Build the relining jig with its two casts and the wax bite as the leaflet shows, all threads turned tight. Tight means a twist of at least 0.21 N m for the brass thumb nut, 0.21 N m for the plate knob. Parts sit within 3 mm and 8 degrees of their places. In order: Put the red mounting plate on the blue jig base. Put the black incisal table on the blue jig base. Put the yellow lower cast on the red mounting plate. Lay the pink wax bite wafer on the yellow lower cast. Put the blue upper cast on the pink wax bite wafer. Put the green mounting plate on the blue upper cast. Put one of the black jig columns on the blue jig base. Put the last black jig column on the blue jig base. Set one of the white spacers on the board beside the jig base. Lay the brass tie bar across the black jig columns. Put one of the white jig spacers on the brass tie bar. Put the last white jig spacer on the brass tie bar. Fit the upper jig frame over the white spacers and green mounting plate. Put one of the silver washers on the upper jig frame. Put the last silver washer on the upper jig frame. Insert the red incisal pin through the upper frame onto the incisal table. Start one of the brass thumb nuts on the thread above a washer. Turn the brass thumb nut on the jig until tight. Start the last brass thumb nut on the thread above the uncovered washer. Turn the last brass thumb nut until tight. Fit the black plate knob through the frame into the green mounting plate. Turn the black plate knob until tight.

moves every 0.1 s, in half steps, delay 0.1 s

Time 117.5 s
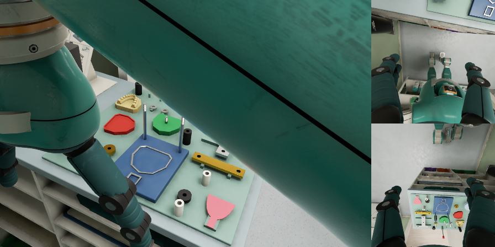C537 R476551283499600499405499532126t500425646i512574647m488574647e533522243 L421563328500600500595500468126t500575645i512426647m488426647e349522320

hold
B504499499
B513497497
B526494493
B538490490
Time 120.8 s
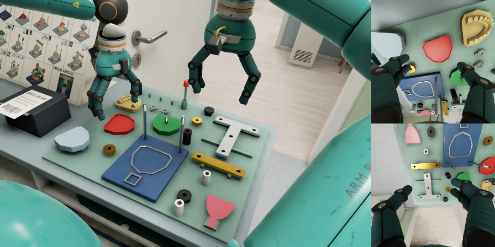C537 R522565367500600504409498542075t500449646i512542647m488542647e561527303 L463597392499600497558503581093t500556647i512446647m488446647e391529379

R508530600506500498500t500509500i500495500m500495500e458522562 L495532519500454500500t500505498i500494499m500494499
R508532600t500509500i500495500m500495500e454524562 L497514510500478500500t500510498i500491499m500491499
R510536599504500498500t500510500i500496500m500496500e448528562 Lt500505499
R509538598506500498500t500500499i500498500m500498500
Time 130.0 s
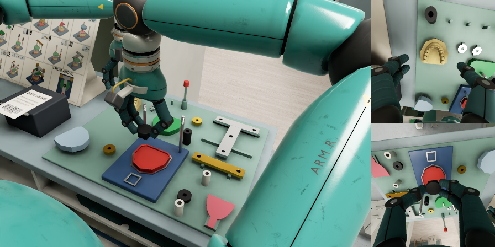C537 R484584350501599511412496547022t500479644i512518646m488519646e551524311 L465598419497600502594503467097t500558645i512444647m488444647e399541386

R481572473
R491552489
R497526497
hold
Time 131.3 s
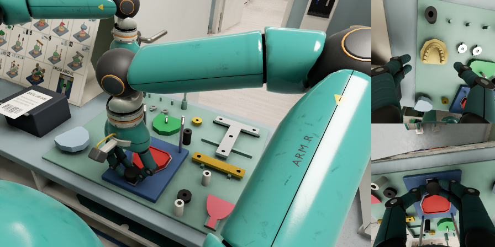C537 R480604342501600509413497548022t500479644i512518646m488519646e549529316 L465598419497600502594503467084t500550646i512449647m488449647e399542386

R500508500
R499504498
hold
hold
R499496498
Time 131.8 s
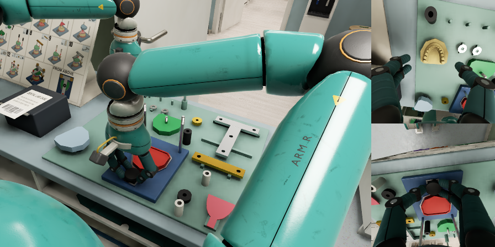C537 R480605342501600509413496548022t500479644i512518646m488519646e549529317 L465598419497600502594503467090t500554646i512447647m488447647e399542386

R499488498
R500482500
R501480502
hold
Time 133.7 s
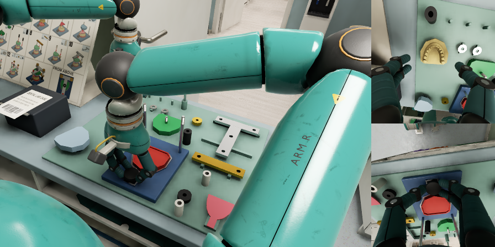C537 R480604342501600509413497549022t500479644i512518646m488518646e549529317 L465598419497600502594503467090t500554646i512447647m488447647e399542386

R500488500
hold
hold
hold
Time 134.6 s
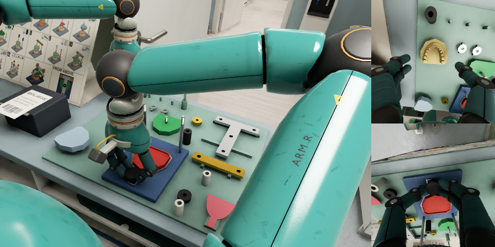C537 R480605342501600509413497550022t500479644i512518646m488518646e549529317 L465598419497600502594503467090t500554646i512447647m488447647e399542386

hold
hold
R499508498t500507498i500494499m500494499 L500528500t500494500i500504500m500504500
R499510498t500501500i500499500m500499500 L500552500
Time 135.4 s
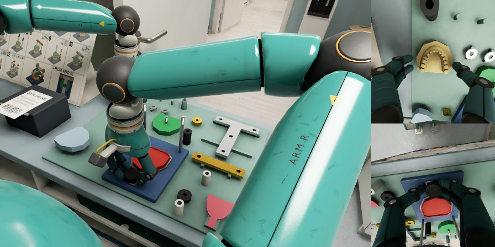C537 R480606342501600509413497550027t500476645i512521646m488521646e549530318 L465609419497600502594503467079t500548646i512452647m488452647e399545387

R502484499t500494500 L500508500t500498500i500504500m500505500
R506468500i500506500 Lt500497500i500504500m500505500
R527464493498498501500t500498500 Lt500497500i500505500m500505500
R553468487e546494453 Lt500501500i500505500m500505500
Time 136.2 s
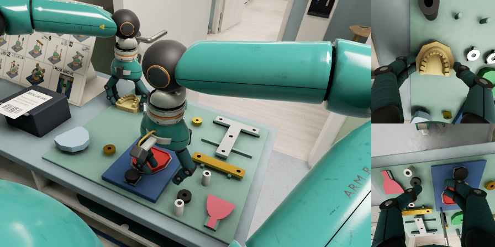C537 R499598337500600506412497547043t500469645i512529646m488530646e564530303 L465610419498600502594503467071t500547646i512459647m488459647e398546388

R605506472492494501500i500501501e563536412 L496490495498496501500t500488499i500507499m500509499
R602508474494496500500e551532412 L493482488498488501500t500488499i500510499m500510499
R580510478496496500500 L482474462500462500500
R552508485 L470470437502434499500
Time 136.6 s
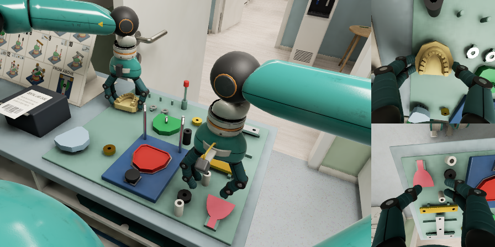C537 R521599332498600501410497544044t500469646i512530647m488530646e578538284 L464608417497600501596503474069t500545645i512459647m488459647e398545387

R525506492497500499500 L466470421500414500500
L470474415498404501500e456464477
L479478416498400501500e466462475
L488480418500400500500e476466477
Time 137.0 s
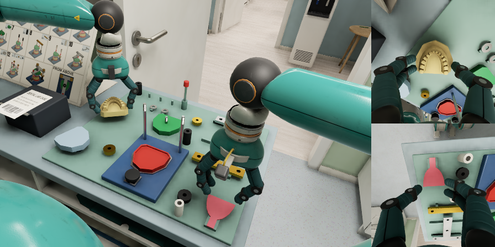C537 R526600330498600500410498543044t500469646i512530647m488530646e580540278 L457602400497600500593502537060t500540645i512463647m488463646e388538383

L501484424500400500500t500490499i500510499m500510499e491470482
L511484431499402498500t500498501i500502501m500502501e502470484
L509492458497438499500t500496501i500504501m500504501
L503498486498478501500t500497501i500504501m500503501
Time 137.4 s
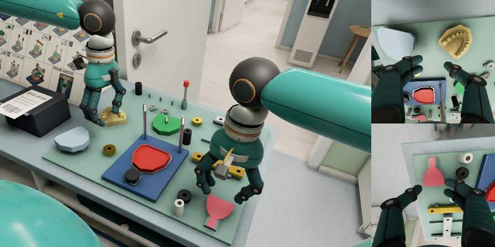C537 R526600330498600500410498544044t500469646i512530647m488530646e580540278 L458598385499600499547501588043t500531645i512471646m488471646e385531379

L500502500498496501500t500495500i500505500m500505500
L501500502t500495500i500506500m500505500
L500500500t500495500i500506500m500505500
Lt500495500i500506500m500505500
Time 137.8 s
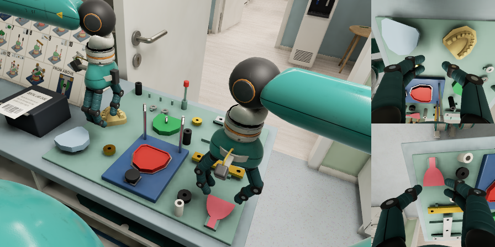C537 R526600330498600500410498544044t500469646i512530647m488530646e580540278 L458599384499600498544502590032t500526645i512477647m488476647e385530379

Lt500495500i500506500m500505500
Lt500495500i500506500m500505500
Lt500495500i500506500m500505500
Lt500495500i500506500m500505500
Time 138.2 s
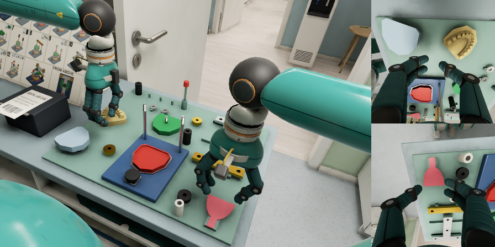C537 R526600330498600500410498544044t500469646i512530647m488530646e580540278 L458599384499600498544502590020t500519645i512484647m488482647e385530379

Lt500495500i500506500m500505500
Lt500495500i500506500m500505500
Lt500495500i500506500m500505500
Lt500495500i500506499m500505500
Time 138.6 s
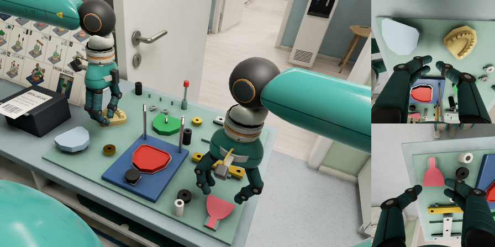C537 R526600330498600500410498544044t500469646i512530647m488530646e580540278 L458599384499600498544502590007t500513645i512491647m488488647e385531379

Lt500495500m500505500
Rt500495500i500504500m500505501 L500496500t500505500i500492500m500496500
Rt500490500i500510500m500510501 L500480500t500515500i500482500m500486500
Rm500509500 L500466500500506500500t500523500i500475500m500477500
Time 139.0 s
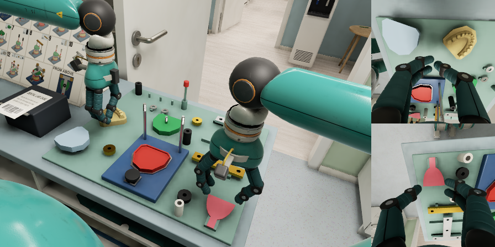C537 R526600330498600500410498544049t500466646i512532647m488532647e580540278 L458598384499600498544502590005t500512646i512491647m488489647e385530379

L501466502500526500500t500526500i500473500m500474500
L500476506500552500500t500526500i500472500m500472500
L501488513499578498500t500523500i500476500m500476500
L500496515499596498500e497514508
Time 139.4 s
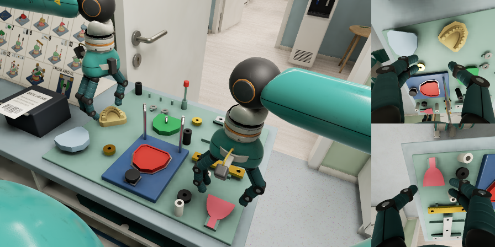C537 R526600330498600500410498544063t500459646i512540647m488539647e580540278 L458592385498600499566502575068t500543646i512459647m488458647e385530378

L498500516501604497500e496512506
L500502515501606497500e497516508
L500506515499606498500e496520510
L500508515499606498500e497520510
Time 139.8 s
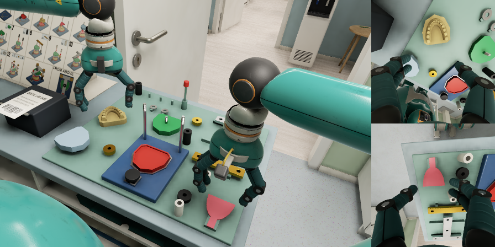C537 R526600330498600500410498544063t500459646i512540647m488540647e580540278 L458592388499600499600501508089t500554646i512448647m488447647e384533380

L499508518501606497500e497520510
L498508516502604499500e497520510
L500506515502606499500e499518509
L500510515502606499500e497518508
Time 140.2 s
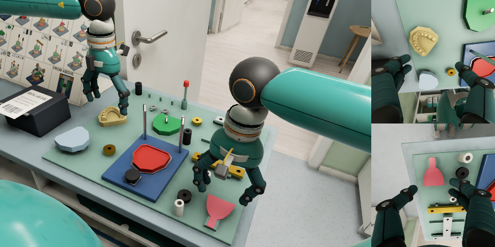C537 R526600330498600500410498544063t500459646i512540647m488540647e580540278 L458593392500600500577500436090t500554646i512448647m488447647e384537382

L500510515500606500500e499516507
L500508515502606499500
L500508515502606499500
L500510515502606499500
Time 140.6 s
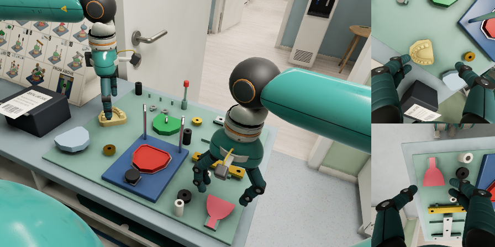C537 R526600330498600500410498544063t500459646i512540647m488540647e580540278 L458595395501600501509501400090t500554646i512448647m488447647e384541384

L500510515502606499500e500516506
L500510515502604499500e500512504
L498508516502604499500e500512504
L500508515503598501500e502514506
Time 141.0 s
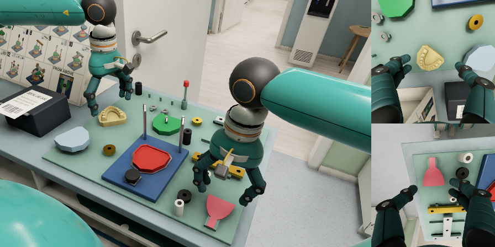C537 R526600330498600500410498544063t500459646i512540647m488540647e580540278 L457597399501600501437502423090t500554646i512448647m488447647e384545385

L500506511503576501500e502510504
L500504506500552500500
L500502504500526500500
hold
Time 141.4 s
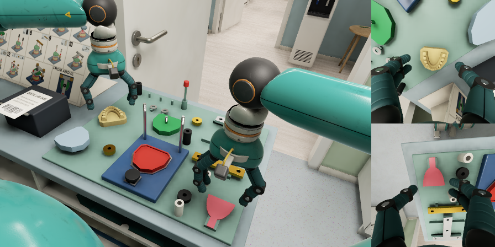C537 R526600330498600500410498544063t500459646i512540647m488540647e580540278 L457598401502600501407502463090t500554646i512448647m488447647e384547386

hold
L499504498t500498500
L501526497t500493500i500504500m500504500
L500548500
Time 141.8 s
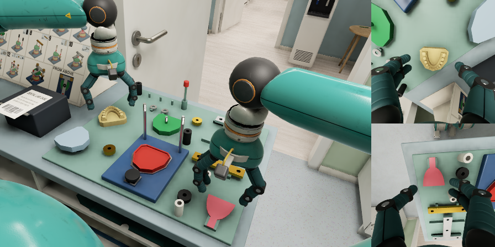C537 R526600330498600500410498544063t500459646i512540647m488540647e580540278 L457599401502600501407502464088t500553646i512448647m488447647e384548386

L501550502t500497500i500504500
L501540502t500499500i500504500m500504500
L500528500i500505500m500504500
L499516498t500499500m500504500
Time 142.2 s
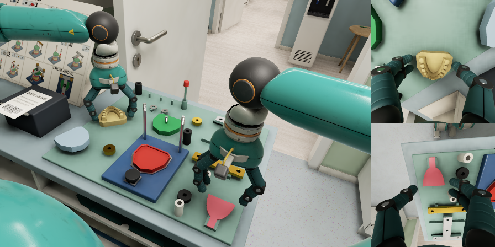C537 R526600330498600500410498544063t500459646i512540647m488540647e580540278 L457609401501600501407502463079t500548646i512453647m488452647e383552387

L499508498t500497500i500505500m500504500
Li500505500m500504500
Lt500497500i500505500m500504500
Lt500502500i500500499m500504500
Lm500505500
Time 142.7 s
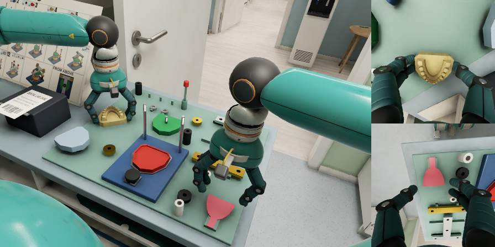C537 R526600330498600500410498544063t500459646i512540647m488540647e580540278 L457611401501600501407502463072t500547646i512458647m488457647e383553388

Lt500496500i500503500m500502500
Lt500491499i500506500m500505499
L500498500t500487499i500509500m500508499
L501486497500496500500
L502474488500486500500t500488499i500510499m500510499
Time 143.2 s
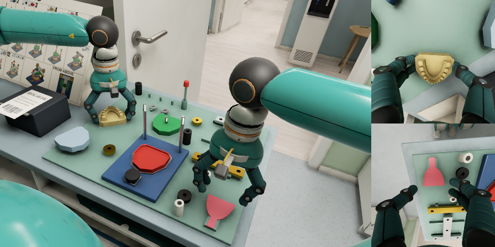C537 R526600330498600500410498544063t500459646i512540647m488540647e580540278 L457611401501600501407502463070t500546646i512459646m488459647e383553388

L504466462500458500500e499472492
L507464437502430499500e500464489
L512468424502412499500e507466491
L519478423500404500500e521470494
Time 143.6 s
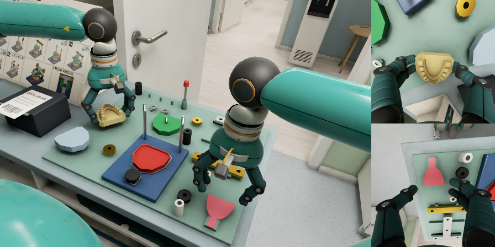C537 R526600330498600500410498544063t500459646i512540647m488540647e580540278 L458604393501600502422502438069t500546645i512459646m488459647e383548386

L527482429498400501500e531470496
L534486434500400500500e543468495
L541490440500400500500e550468495
L547492444500400500500e560468493
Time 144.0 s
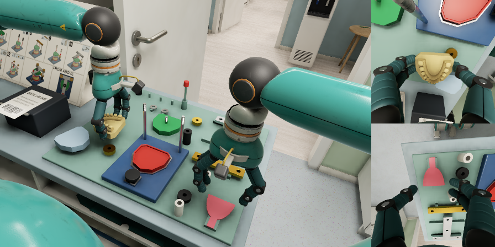C537 R526600330498600500410498544063t500459646i512540647m488540647e580540278 L464600378500600503482503402069t500546645i512459646m488459647e390541385

L556496451500400500500e568470492
L561500458500402500500e573474488
L567506464499402498500e579476483
L570510470499408498500
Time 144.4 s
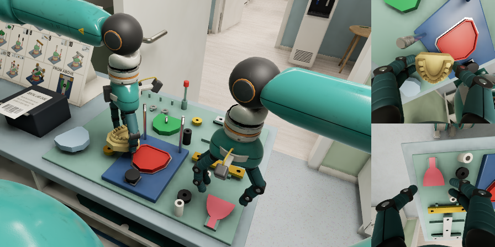C537 R526600330498600500410498544063t500459646i512540647m488540647e580540278 L475599367498600503553503415069t500546645i512459646m488459647e405535383

L558508479502426499500
L540508488500450500500
L522504495500474500500
L506502500
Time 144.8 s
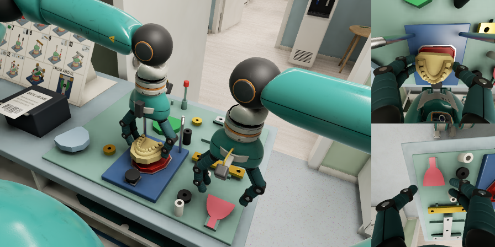C537 R526600330498600500410498544063t500459646i512540647m488540647e580540278 L487601362497600501589504454069t500546645i512459646m488459647e418532380

hold
hold
L498508501499502498500
L499516503
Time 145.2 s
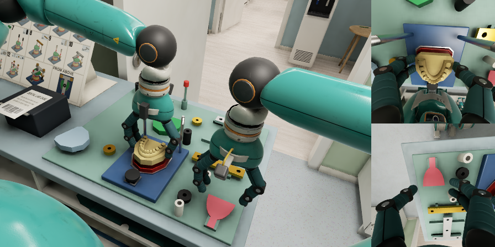C537 R526600330498600500410498544063t500459646i512540647m488540647e580540278 L488602362497600501591504458069t500546645i512459646m488459647e419532380

L499518503
L500516500
hold
hold
